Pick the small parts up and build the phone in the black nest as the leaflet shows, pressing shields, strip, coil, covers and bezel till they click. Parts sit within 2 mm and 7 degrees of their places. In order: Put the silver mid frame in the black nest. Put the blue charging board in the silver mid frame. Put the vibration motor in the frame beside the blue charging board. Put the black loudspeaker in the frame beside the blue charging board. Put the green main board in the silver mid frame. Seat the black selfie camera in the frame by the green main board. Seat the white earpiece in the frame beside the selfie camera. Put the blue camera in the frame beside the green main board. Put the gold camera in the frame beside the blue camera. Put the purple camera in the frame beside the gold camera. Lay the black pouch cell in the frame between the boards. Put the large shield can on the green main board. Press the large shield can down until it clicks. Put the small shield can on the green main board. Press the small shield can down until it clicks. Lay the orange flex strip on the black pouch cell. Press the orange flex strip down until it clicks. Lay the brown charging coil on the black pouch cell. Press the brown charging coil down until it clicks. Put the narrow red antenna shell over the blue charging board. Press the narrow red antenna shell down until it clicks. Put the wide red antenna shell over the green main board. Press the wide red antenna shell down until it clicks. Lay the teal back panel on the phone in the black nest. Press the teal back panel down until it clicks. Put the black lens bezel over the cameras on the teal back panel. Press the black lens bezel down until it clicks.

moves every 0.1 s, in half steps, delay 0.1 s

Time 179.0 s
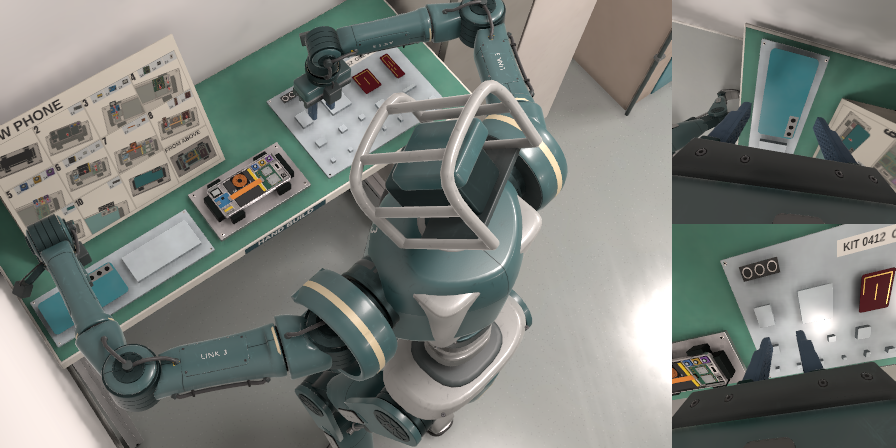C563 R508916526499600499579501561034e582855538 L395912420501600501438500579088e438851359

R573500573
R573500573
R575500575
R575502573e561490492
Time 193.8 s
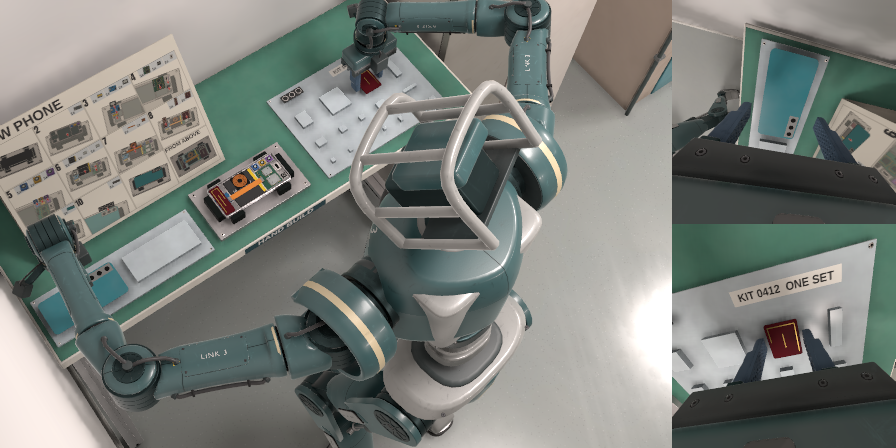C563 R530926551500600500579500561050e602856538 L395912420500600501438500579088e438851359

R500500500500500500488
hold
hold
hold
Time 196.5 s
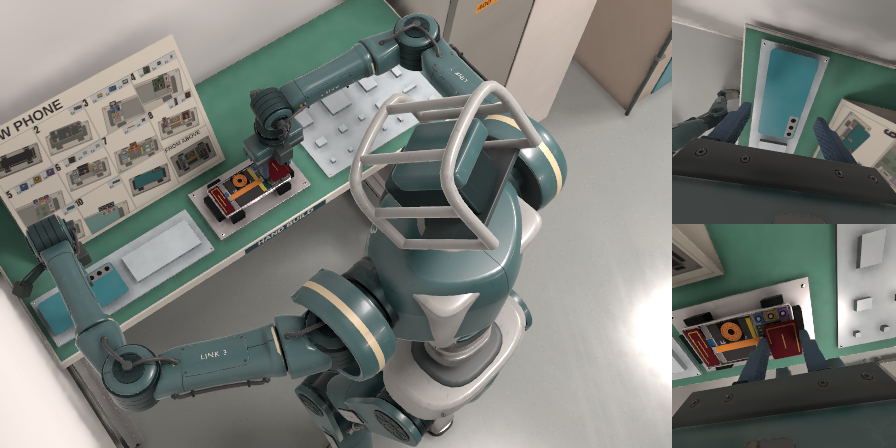C563 R483919490501600500579500561042e549857525 L395912420500600501438500579088e438851359

R498508498
hold
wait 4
R500502500
R500504500
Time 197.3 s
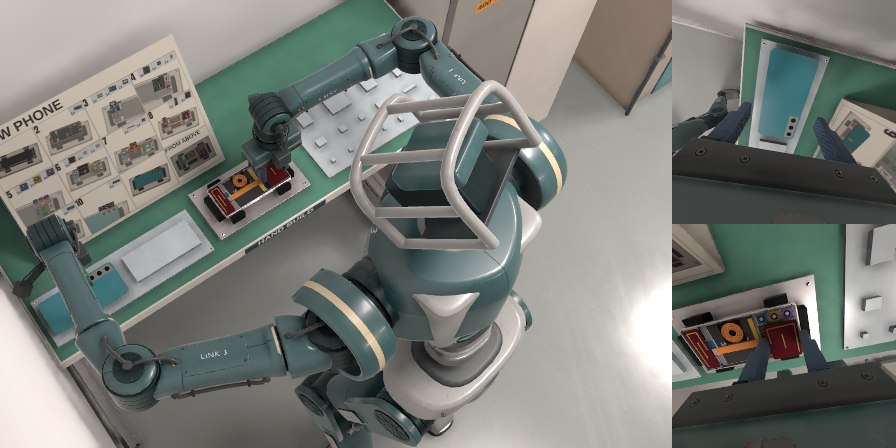C563 R483920489500600500579500561042e548858524 L395912420500600501438500579088e438851359

hold
R500502500
hold
R500502500500500500510
R500500500500500500505
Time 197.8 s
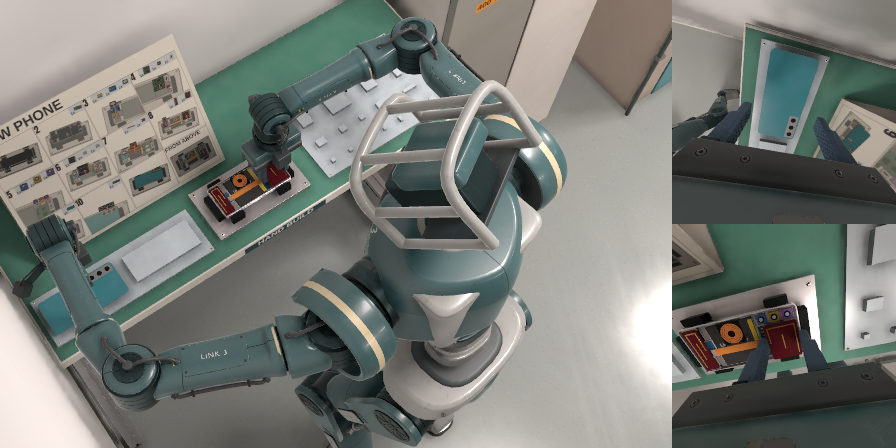C563 R483921489500600500579500561042e548859524 L395912420500600501438500579088e438851359

hold
hold
hold
R500496500
R500494500
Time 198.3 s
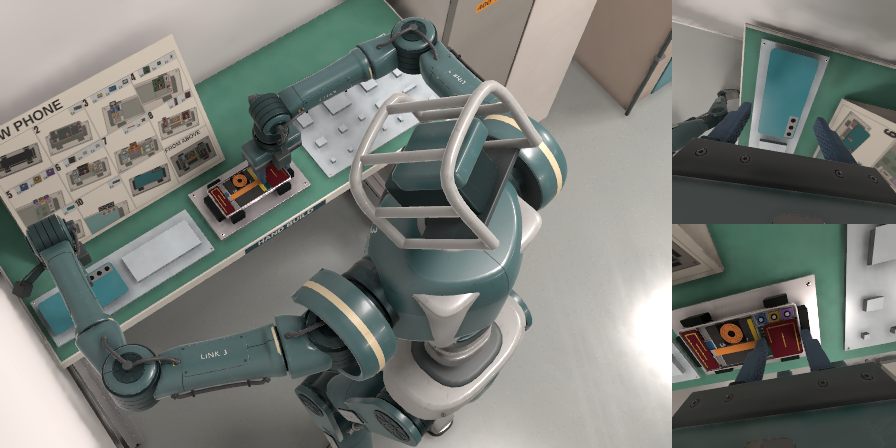C563 R483921489500600500579500561047e548859524 L395912420501600501438500579088e438851359

R500492500
R500490500
hold
hold
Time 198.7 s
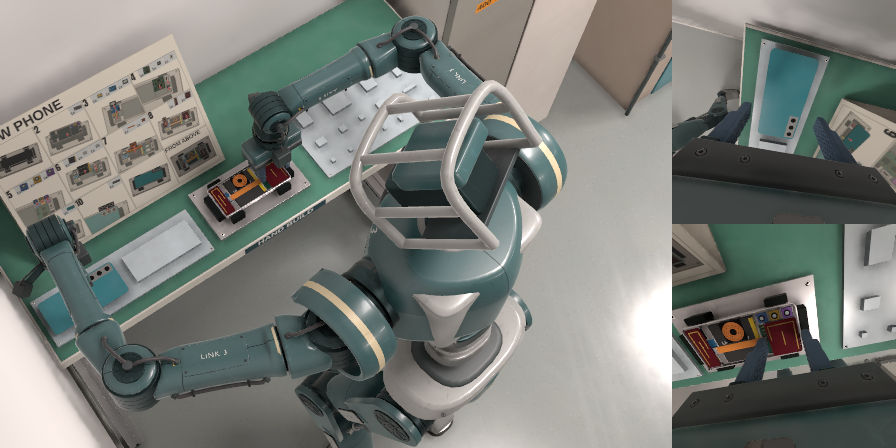C563 R483919489500600500579500561047e548858525 L395912420501600501438500579088e438851359

hold
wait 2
R500502498500500500468
R500506498
R500506500
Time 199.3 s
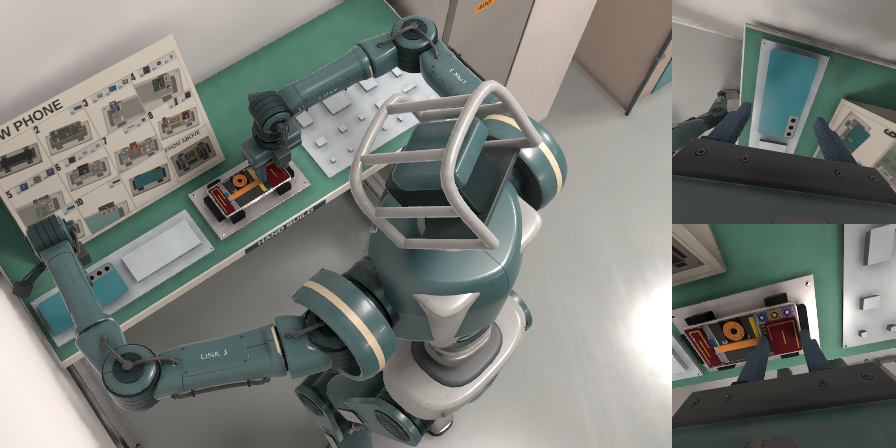C563 R483919489500600500579500561039e548858525 L395912420500600501438500579088e438851359

R500506500
R500506500
R500506500
R500504500
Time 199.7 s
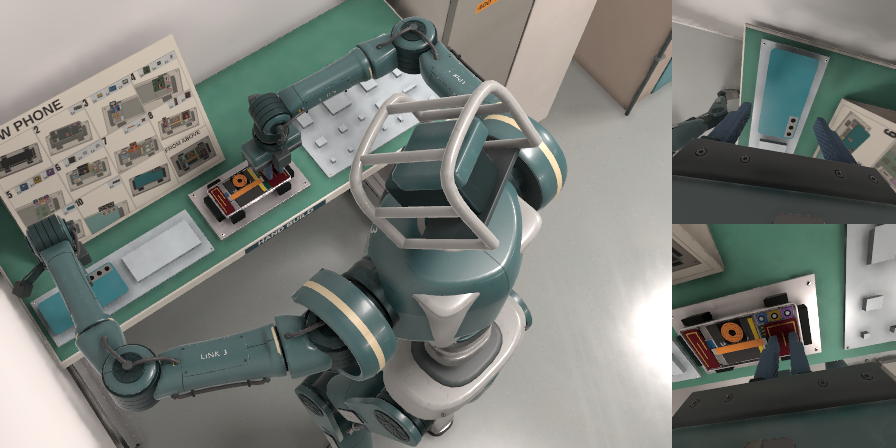C563 R483921489500600500579500561015e548859524 L395912420500600501438500579088e438851359

R500504500
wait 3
R500506500
R500510500
R502514500
R502518500
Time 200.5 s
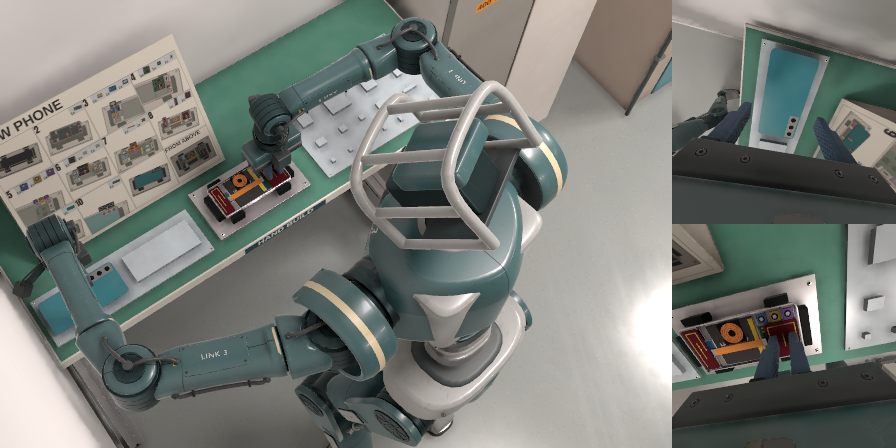C563 R483921489500600500579500561015e548859524 L395912420500600501438500579088e438851359

R502522500
R502524500
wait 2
R502518502
R502512502
R502506502
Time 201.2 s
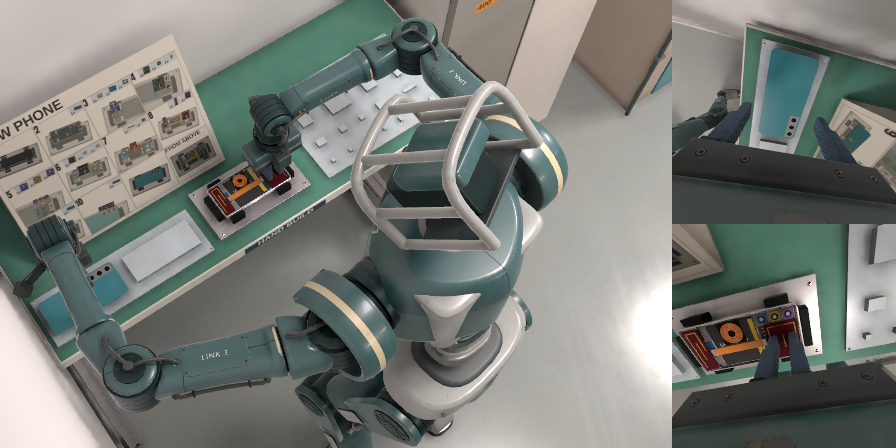C563 R483921489499600500579500561015e548859524 L395912420500600501438500579088e438851359

R502504500
hold
R500502500
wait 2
R500492502 L500510500
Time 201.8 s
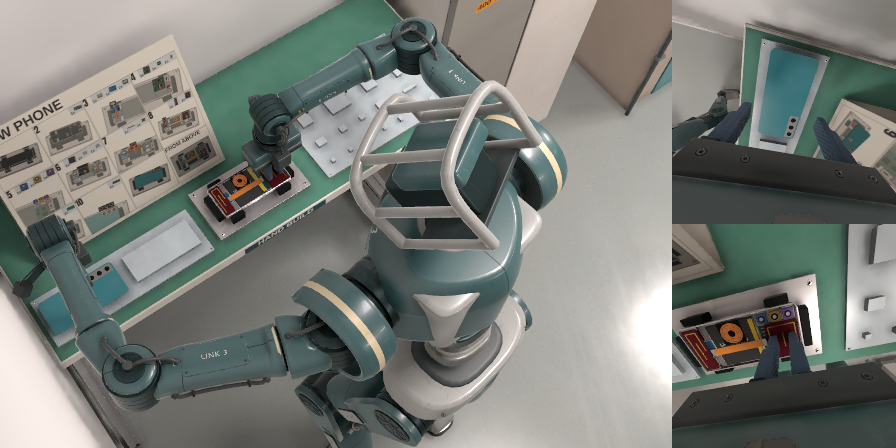C563 R483921489500600500579500561015e548859524 L395912420500600501438500579088e438851359

R502478504 L500522500
R505460520 L500536500498500500500
R509456539500500500540 L500544500
R515468567500500500540 L502540500500500502500
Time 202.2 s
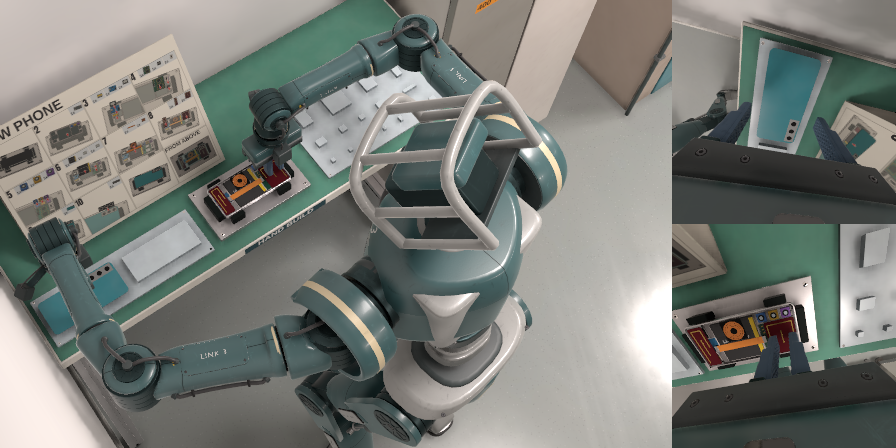C563 R483916491500600500579500561015e549857525 L395916420501600500438500579088e438853359

R520488588500500500540 L502530498
R523496598500500500538 L500518498
R524500596 L498508500
R521500598 L500504500
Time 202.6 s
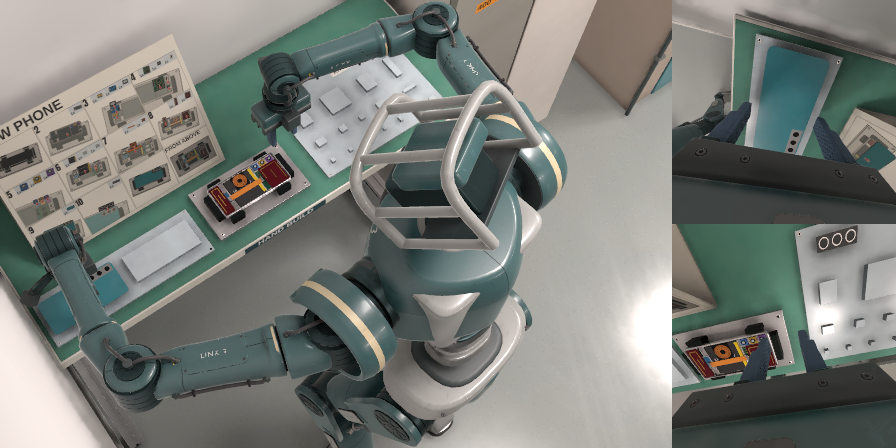C563 R487912508500600500579500561044e559854531 L395923420500600500438500579088e438855360

R522500594
R522500592 L500500500
R522502588
R519502575
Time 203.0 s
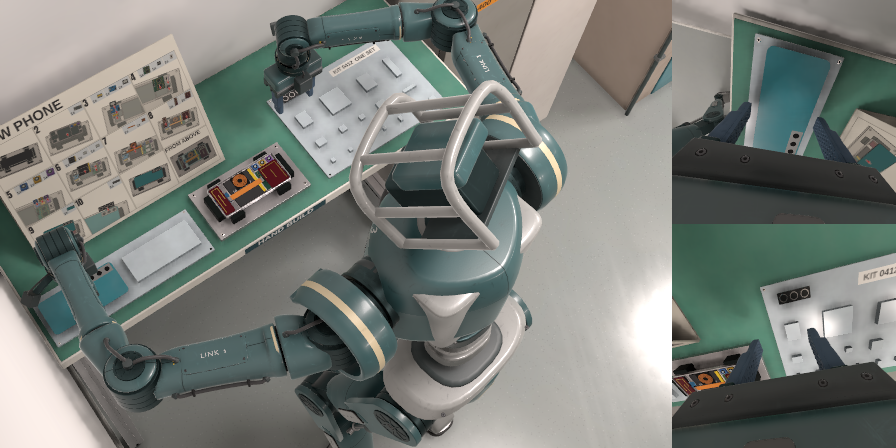C563 R492912530500600500579500561064e567853534 L395923420500600500438500579088e438855360

R514500559
R509500541
R506500526
R503500512
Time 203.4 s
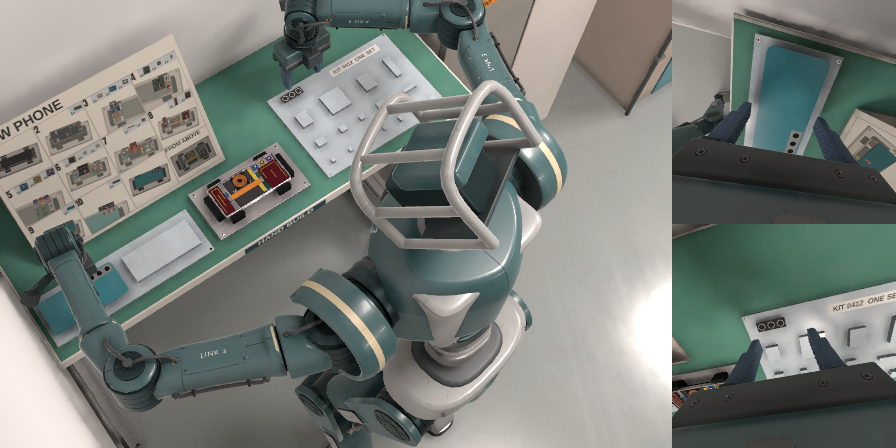C563 R495912543500600500579501561064e570853535 L395923420500600500438500579088e438855360

R502500504
hold
hold
L500504500500500500497
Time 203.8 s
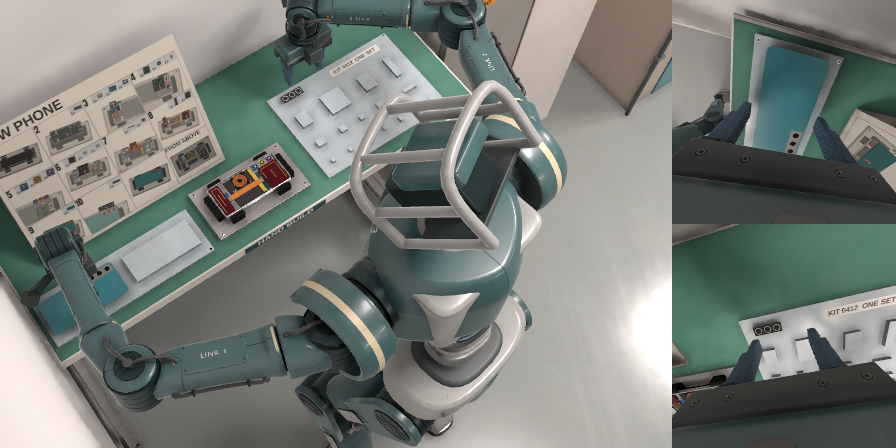C563 R496912545500600500579500561064e570853535 L395923420500600500438500579088e438855360

L500510502
L500512502500502500500
L500510502
L502508500
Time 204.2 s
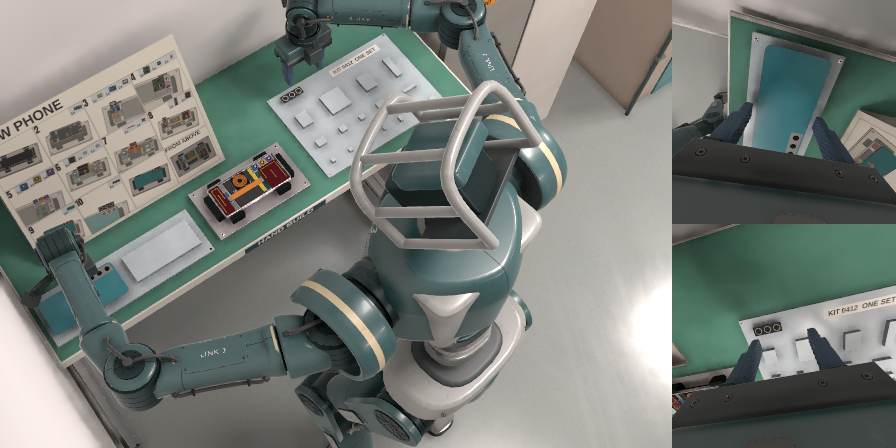C563 R496912545500600500579500561064e570853535 L395925420500600500439500579085e438856360

hold
hold
L500500500500500500488
hold
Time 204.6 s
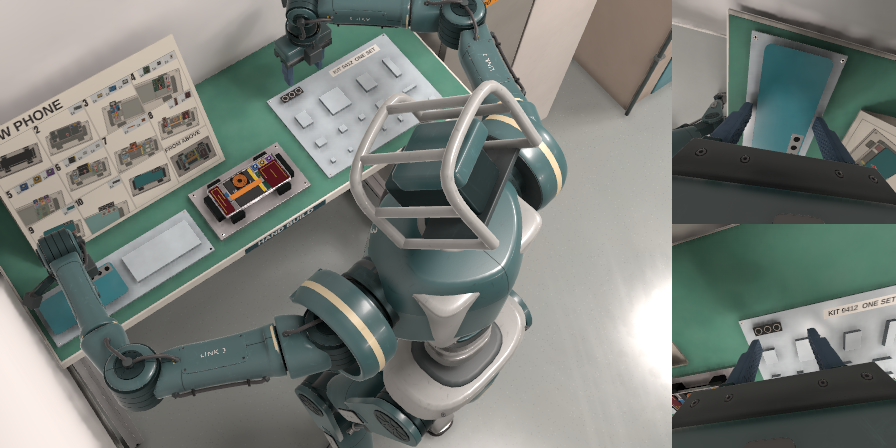C563 R496912545500600500579500561064e570853535 L395926420500600500439500579085e438856360

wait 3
L500500500500500500496
hold
hold
L500486500
L502472502
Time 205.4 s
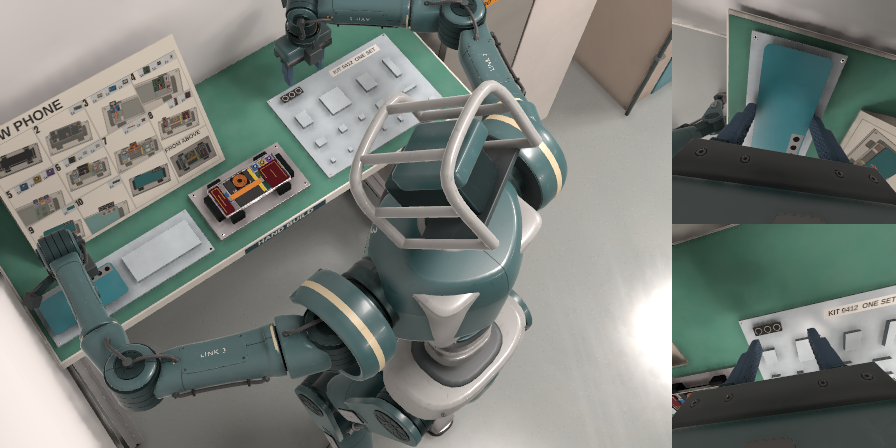C563 R496912545500600500579500561064e570853535 L395926420500600500439500579075e438856360

L517460517
L538454533
L559466550
L574482561500500498500
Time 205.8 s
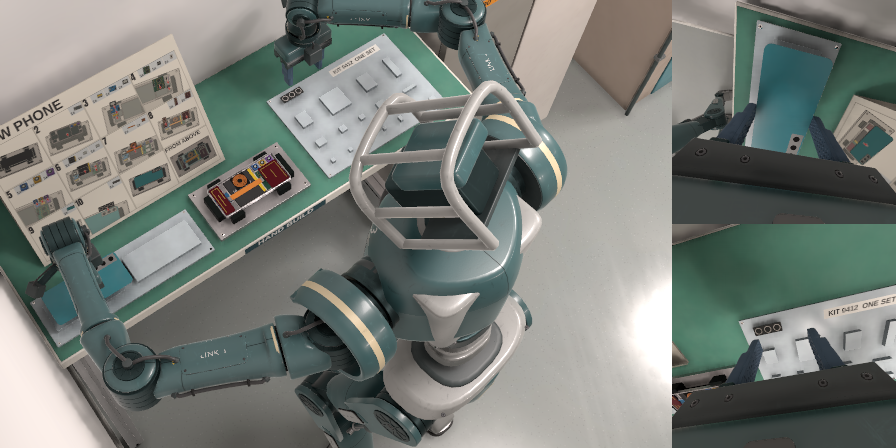C563 R496912545500600500579500561064e570853535 L399918424499600500439500579075e438854360

L582496568
L582500568
L582500566e493496546
L580500566
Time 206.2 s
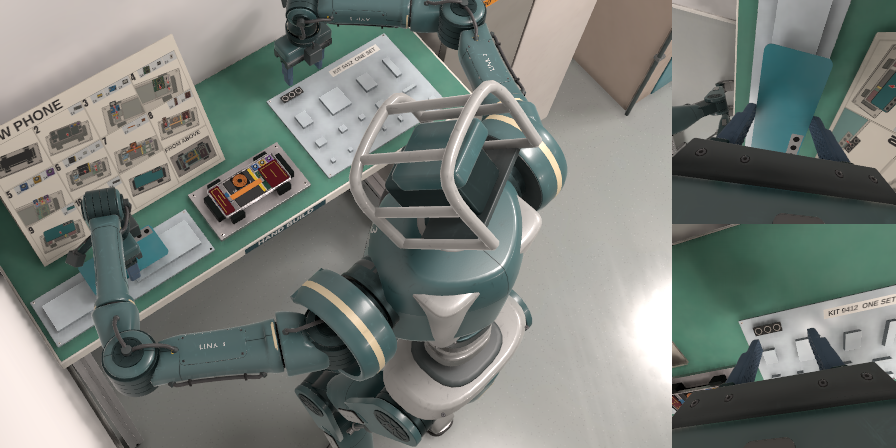C563 R496912545500600500579500561064e570853535 L416916438500600500439500579075e437854366

L582498568
L582500568
L582500566
L580500566
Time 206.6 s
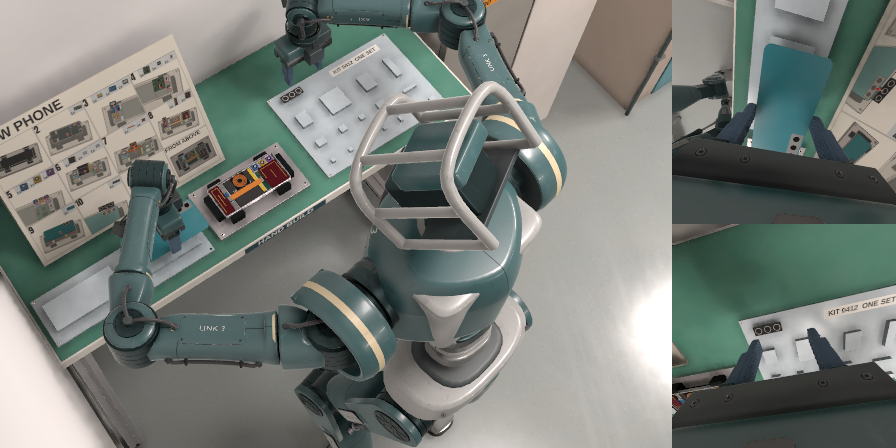C563 R496912545500600500579500561064e570854535 L434916453500600499439500579075e436854379

L580500566
L582500568
L582498568
L580500566
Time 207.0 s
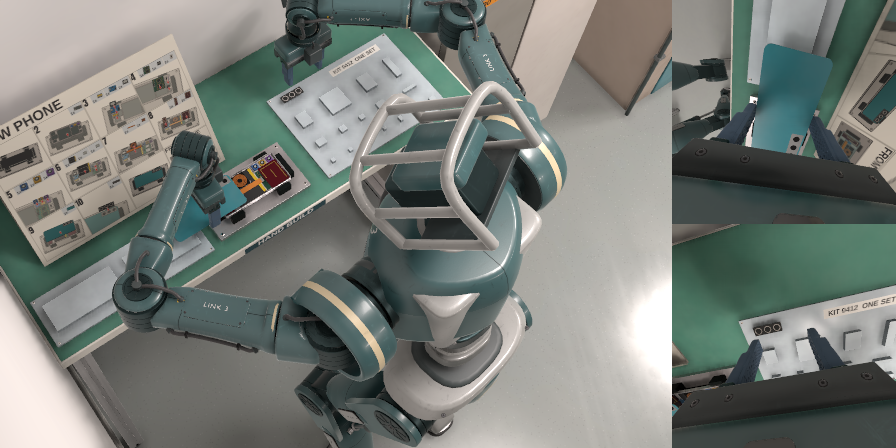C563 R496912545500600500579500561064e570854535 L451916467500600499439500579075e438855394

L570504557
L561508548502500498500
L540516533
L523520518
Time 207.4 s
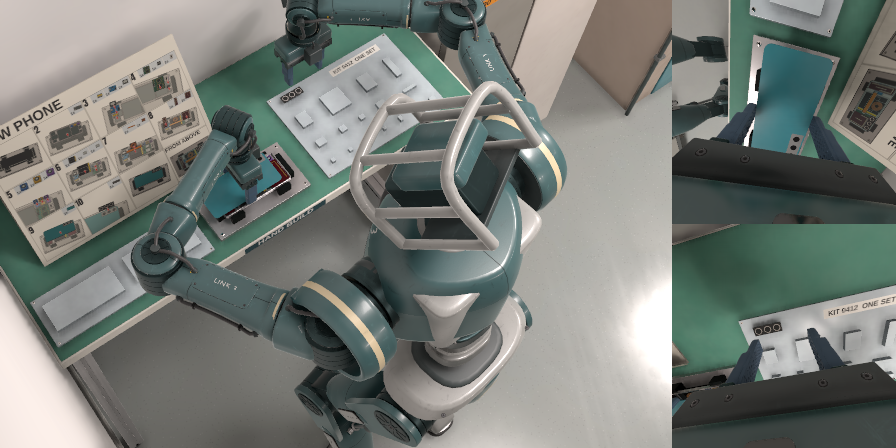C563 R496912545500600500579500561064e570854535 L467917480500600499439501579075e443857410

L510516507
L502508502
hold
hold
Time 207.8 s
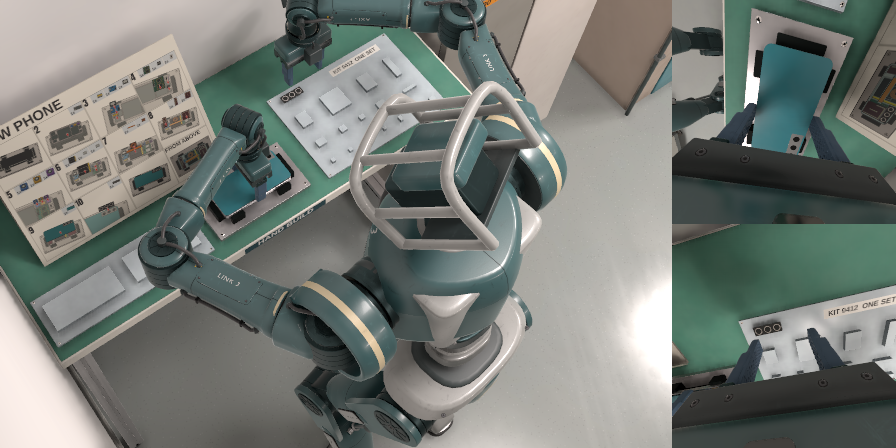C563 R496912545500600500579500561064e570854535 L470920483500600500439500579075e444859413

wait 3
L500502500
hold
L500504500
hold
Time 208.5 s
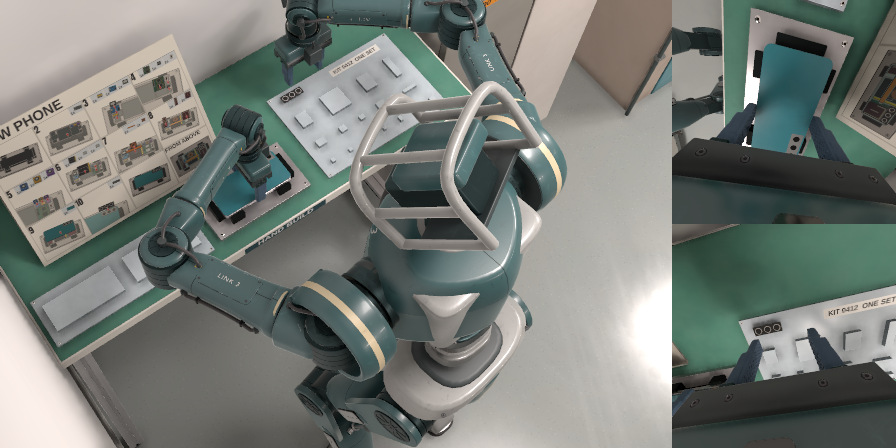C563 R496912545500600500579500561064e570854535 L470920483500600500439500579075e444859413

hold
L500500500500500500510
L500500500500500500505
hold
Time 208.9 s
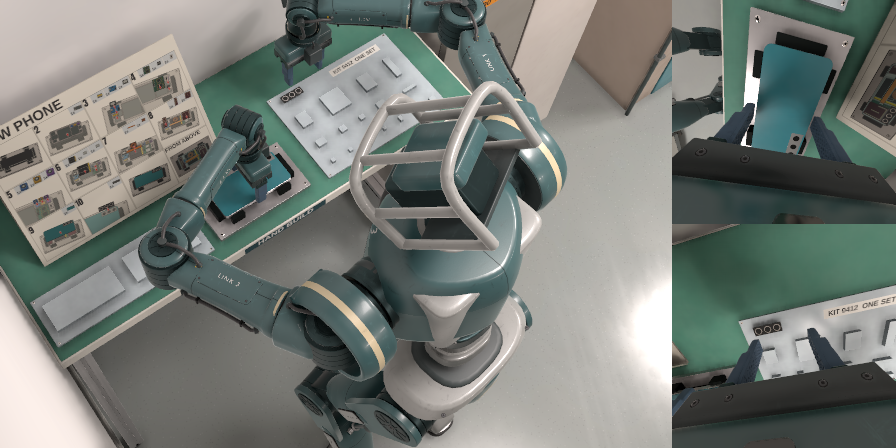C563 R496912545500600500579500561064e570854535 L470921483500600500439500579081e444859413

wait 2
L500498500
L500494500
L500490500
L500490500
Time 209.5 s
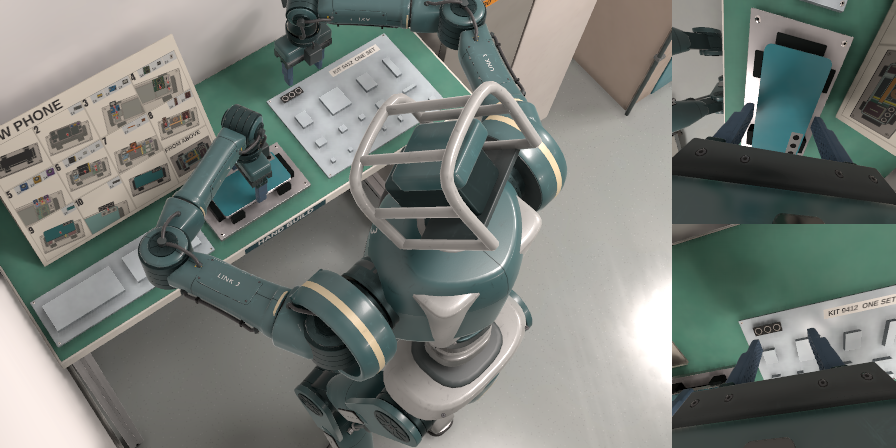C563 R496912545500600500579500561064e570854535 L470920483500600500439500579080e444859413

L500494500
hold
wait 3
L500500500500500500468
L500502500
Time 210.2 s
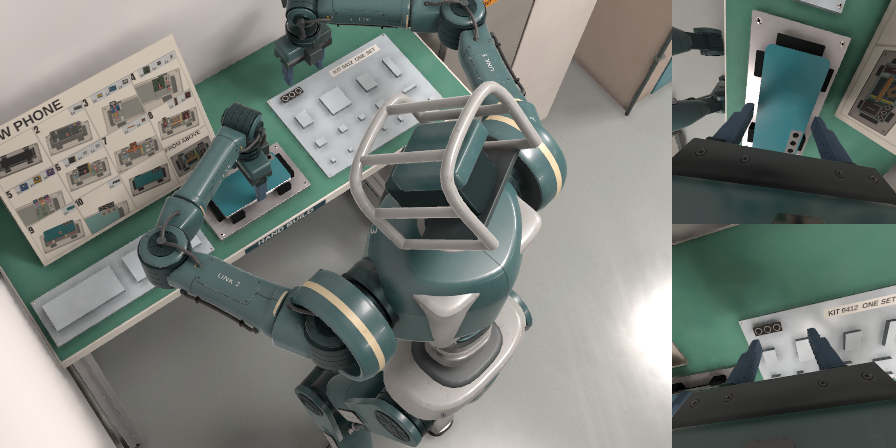C563 R496912545500600500579500561064e570854535 L470919483500600500439500579080e444858413

L500504500
L500506500
L500506500
L500506500
